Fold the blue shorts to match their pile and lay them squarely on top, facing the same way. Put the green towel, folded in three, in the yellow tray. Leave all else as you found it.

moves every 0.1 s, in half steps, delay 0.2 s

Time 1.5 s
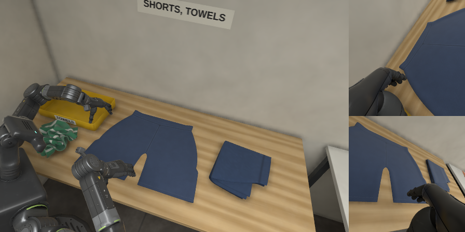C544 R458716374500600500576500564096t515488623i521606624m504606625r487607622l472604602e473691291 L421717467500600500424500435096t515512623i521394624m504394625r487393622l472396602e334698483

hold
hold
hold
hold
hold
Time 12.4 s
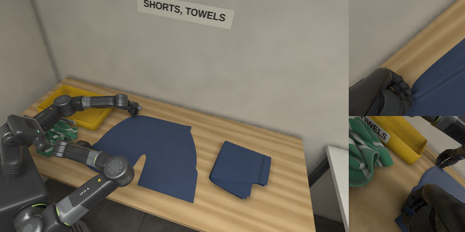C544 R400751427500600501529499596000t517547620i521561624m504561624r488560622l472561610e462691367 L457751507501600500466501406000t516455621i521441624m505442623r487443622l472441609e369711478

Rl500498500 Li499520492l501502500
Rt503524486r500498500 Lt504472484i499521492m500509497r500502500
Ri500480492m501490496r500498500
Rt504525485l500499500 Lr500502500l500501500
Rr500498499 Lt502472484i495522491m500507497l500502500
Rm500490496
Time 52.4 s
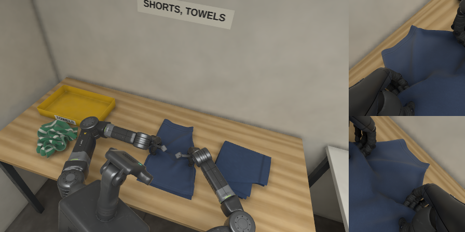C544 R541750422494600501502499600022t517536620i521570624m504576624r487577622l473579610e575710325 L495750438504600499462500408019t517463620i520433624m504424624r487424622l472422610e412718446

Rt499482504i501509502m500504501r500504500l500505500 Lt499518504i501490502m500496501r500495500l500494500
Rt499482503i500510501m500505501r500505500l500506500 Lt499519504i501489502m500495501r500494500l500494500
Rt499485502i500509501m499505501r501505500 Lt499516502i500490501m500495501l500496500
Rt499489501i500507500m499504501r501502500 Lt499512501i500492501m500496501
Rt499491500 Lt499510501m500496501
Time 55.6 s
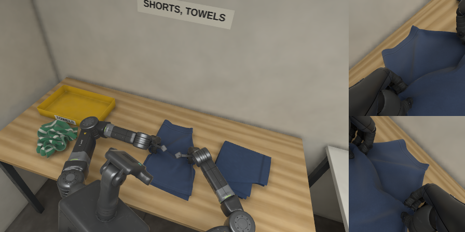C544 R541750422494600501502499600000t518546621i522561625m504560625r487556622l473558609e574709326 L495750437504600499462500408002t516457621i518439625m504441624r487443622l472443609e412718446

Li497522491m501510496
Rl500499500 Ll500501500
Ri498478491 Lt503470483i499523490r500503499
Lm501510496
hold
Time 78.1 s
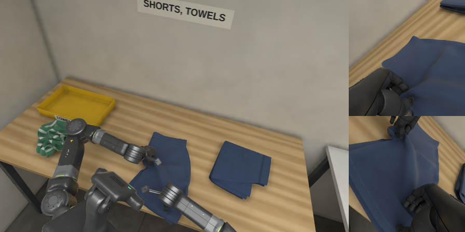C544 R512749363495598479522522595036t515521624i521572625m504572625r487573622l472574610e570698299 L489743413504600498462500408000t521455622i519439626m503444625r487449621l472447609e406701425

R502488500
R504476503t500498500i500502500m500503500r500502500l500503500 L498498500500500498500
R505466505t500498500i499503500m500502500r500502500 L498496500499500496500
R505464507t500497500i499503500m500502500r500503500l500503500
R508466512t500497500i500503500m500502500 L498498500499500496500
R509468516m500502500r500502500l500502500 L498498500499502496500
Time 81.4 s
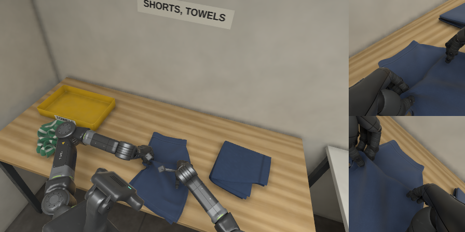C544 R524746398494600500513501599096t515492624i521602625m504603625r487602621l472601604e568705307 L488743414521597490459500409000t521455622i519439626m503444625r487449621l472447609e394707424

R500516500
R502508498
R500506498500500500500 L500498500
R500506498m501500500 L500498500
hold
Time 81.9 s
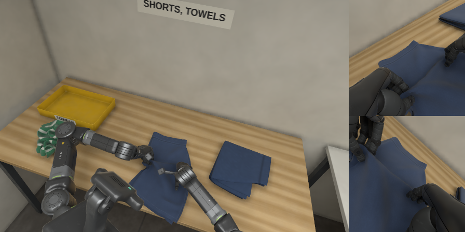C544 R525750398494600501513500599096t515491624i521602626m504602625r487602621l472601604e568707307 L488743414522597491459500409000t521455622i519439626m503444625r487449621l472447609e394707424

Rt499501500
Rt499503501i500499500m500499501r500498500l500499501
Rt499510503i500498501m500496501r500495500l500497502
Rt500519503i499493502m500493501r500494500l500496502
Rt500521503i499492502m500493501
Rt501528501i499487502m500490500
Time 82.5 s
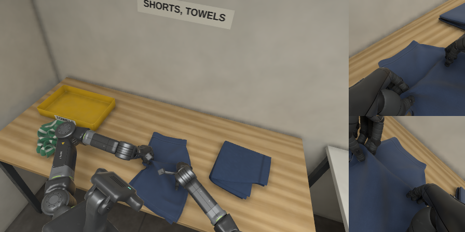C544 R525750398494600502513499599092t515494625i521601626m504601625r487599621l472598605e568707307 L488743414521597491459500409000t521455622i519439626m503444625r487449621l472447609e394707424

Rt501533498i500485502m500489500
Rt502533495i500484501m500489500r500498500l500499501
Rt501523495i500488500m500492500r500496500l500497501
Rt502522489i500476494m500479498r500492500l500493503
Rt500505495i500483495m500484498r500488500l500489502
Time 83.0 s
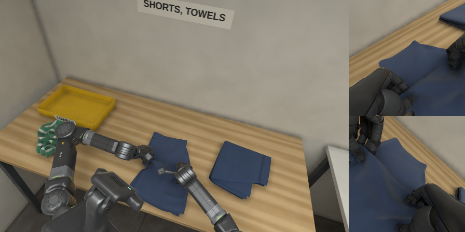C544 R525750399494600501513499599038t517533624i521584629m504588625r487595621l472595607e568707307 L488743414522597491459500409000t521455622i519439626m503444625r487449621l472447609e394707424

Rt500497499i500491496m500491499l500492501
Rt498480505i500508500m500507501r500499501l500499500
Rt498467506i500518502m500515502r500506501l501504500
Rt498467504i500519502m500517502r500507500l501505500
Rt499472501i500517500m499515501r500506499
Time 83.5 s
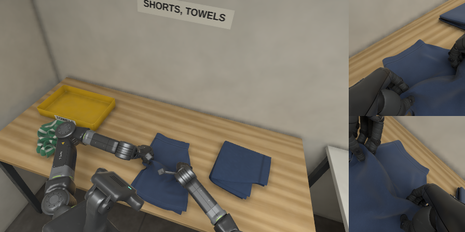C544 R525751398494600502513499599028t516532622i521573624m504575624r487585622l472587609e568707307 L488743414522597491459500409000t521455622i519439626m503444625r487449621l472447609e394707424

Rt500480499i500511499m499511500r500502500l500503499
Rt500487498i500507499m499508500
hold
Rt500504500i500495500m500498501r500497500l500499501
Rt500508501m500496501
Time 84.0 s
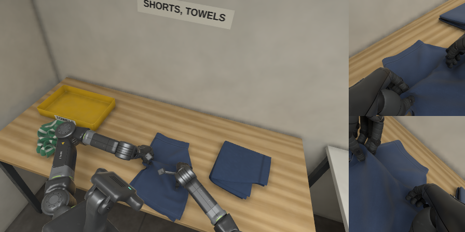C544 R525750398494600501513499599082t515496623i521594625m504592624r487591622l473592608e568707307 L488743414521597491459500409000t521455622i519439626m503444625r487449621l472447609e394707424

Rt500508501i500494500
R501504496t501510501i500495500r500495500l500496501
Rt501523499i500489500m500493500r500495500l500495501
Rt502531497i500485500m500490500r500495500l500495500
Rt501523497i500487499m500489499r500495500l500495500
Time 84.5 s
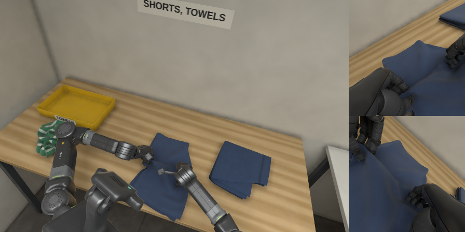C544 R525750398494600502513499599068t515506624i521587625m504590625r487586622l473588609e568707307 L488743414522597491459500409000t521455622i519439626m503444625r487449621l472447609e394707424

Rt500510498i500491499m500490500r500490500l499491500
Rt500501500i500494499m500492500r500490500
Rt499495501i500499500m500497501r500496500l500496500
Rt499487502i500507501m500504501r500505500l500505500
Rt499482502i500511501m500508501r500509500l501507500
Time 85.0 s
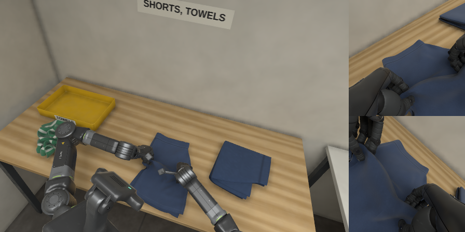C544 R525750398494600501513499599029t516529622i521572624m504575624r487574622l472577610e568707307 L488743414522597491459500409000t521455622i519439626m503444625r487449621l472447609e394707424

Rt499484501i500510501m500508501r500508500l501506500
Rt500487500i500508500m500507501l500504500
Rt500490500i500506500
Rm500504501
Rt500501500i500499500m500500501r500498500l500499500
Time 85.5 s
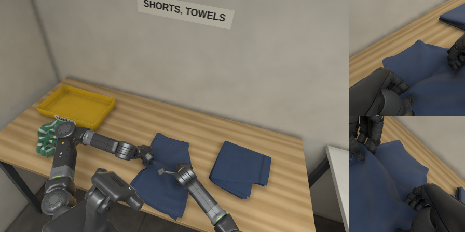C544 R525750398494600501513499599055t515512624i521582625m504582625r487583622l473585610e568707307 L488743414522597491459500409000t521455622i519439626m503444625r487449621l472447609e394707424

Rt500511500i500495500m500499501r500495500l500495500
Rt501522498i500490499m500496500
Rt502530495i500485499m500493499r500497500
Rt502525494i500486498m500491499r500495500l500496500
Rt501511498i500491499m500492500r500493500l500493500
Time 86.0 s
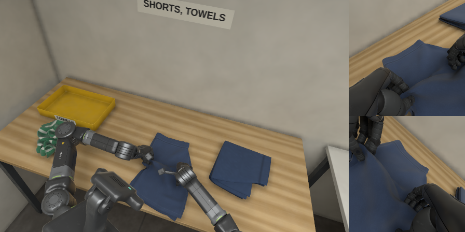C544 R525750398494600501513499599042t515522623i521578625m504580625r487579622l472581610e568707307 L488743414522597491459500409000t521455622i519439626m503444625r487449621l472447609e394707424

Rt500501501r500493500l500493500
R499502496t499494503i500500501m500498501r500497500l500497500
Rt499487503i500505501m500501501r500502500l500502500
Rt499482503i500508501m500503501r500505500l500505500
Rt499484502i500508501m500503501
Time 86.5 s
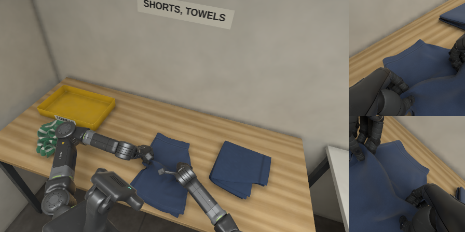C544 R525750398494600501513499599021t516535622i521568624m504573624r487572622l472574610e568707307 L488743414522597491459500409000t521455622i519439626m503444625r487449621l472447609e394707424

Rt499487501i500506501m500503501
Rt499490501i500505501m500503501
hold
Rt500500501i500499500m500499501r500498500l500499500
Rt501508499i500496499m500499500r500494500l500494500
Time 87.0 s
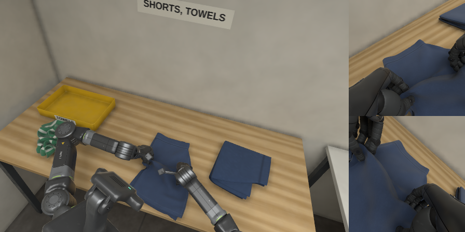C544 R525750398494600501513499599044t515517624i521575626m504575625r487576622l472578610e568707307 L488743414522597491459500409000t521455622i519439626m503444625r487449621l472447609e394707424

Rt501518497i500491498m500497499
Rt502525494i500488498m500494499r500496500
Rt502522494i500489498m500493499r500497500l500497499
Rt501515495i500491498m500493499r500496500l500496500
Rt500506499i500494499m500494500r500495500l500495500
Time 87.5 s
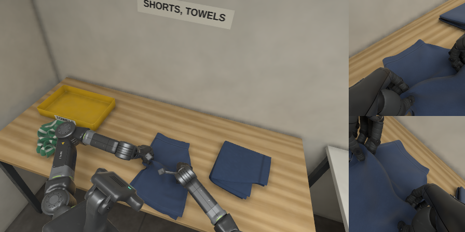C544 R525750398494600501513500599024t516531622i521568624m504573624r487571622l472573610e568707307 L488743414521597490459500409000t521455622i519439626m503444625r487449621l472447609e394707424

Rt500501501i500496500m500496500r500496500
Rt500503500i500494499m500496500r500496500l500496500
Rm500496500r500496500l500497500
Rt500506499i500493499m500496500r500496499l500497500
Rt501508497i499492498m500495499l501497500
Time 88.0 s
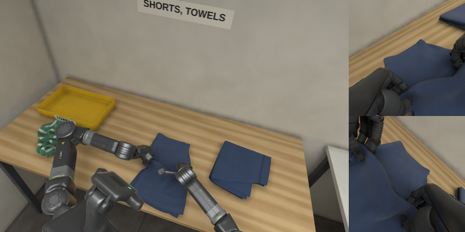C544 R525750398494600501513499599009t516540621i521563624m504566624r487565622l472566609e568707307 L488743414522597491459500409000t521455622i519439626m503444625r487449621l472447609e393707424

Rt501512496i499489497m500494499r500497499
Rt502518492i499486495m500493498r500496500l500498500
Rt502522490i500483494m500492498l500498500
Rt503526487i499481493m501491497r501496500
Rt503526486i499480493m501491497l500498500
Rt503527485i499479492m500490496r500496499l500498500
Ri500478491m500490496r500496499l500498500
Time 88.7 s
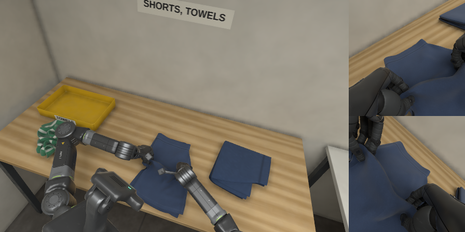C544 R525750398494600501513499599004t517543621i521562625m504562624r488561623l472560609e568707307 L488743414522597491459500409000t521455622i519439626m503444625r487449621l472447609e394707424

Rt503528485m500489496r500495499l500498500
hold
Ri496478491
Rt502529484m501489496r501496499l500499500
Ri499477491
hold
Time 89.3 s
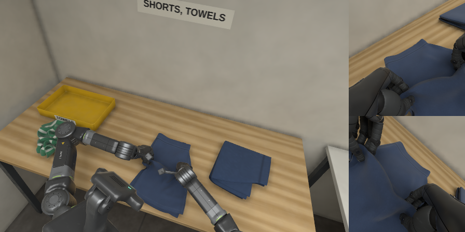C544 R525750398494600501513499599003t517543621i518562625m503560624r487558623l472558610e568707307 L488743414522597491459500409000t521455622i519439626m503444625r487449621l472447609e394707424

Ri500476491r500496499l500499500
Rt500530483
Ri496476490m500489496l500499500
Rr500497499l500499500
Ri503476490
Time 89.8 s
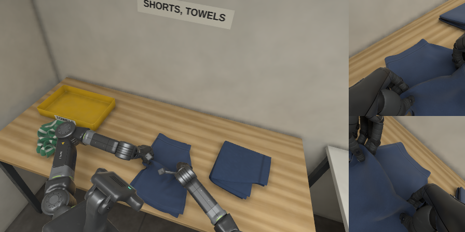C544 R525750398494600501513499599002t518543621i516561626m504559624r487556622l472557610e568707307 L488743414522597491459500409000t521455622i519439626m503444625r487449621l472447609e394707424

Rt502530483l500499500
Ri499475489
Ri493477490m500489496r500497499l500499500
R499502496i495476489m500489495
R501494496t501531483i501474489 L500494500
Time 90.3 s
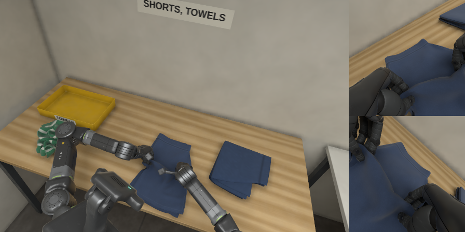C544 R525750398494600501513499599002t522542622i525560626m504558625r487555622l472555610e568707307 L488743414521597491459500409000t521455622i519439626m503444625r487449621l472447609e394707424

R502482498 L500490500
R502470498l500499500 L500484500
R500462500r501498500 L500482498
R498456500t500531482 L502478498
R500452500 L502474500
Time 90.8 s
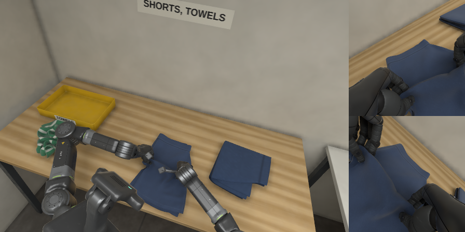C544 R525747398494600501513500599000t520544622i518561626m503557625r487553622l472554610e568706307 L488741415521597491459500409000t521455622i519439626m503444625r487449621l472447609e393706424

R502448500e493470503 L502468502
R502446502 L502464502
R502442502500500502500 L502458502
R502444502 L502454502502500502500
R502444502501500504500 L502448502501500504500e515470497
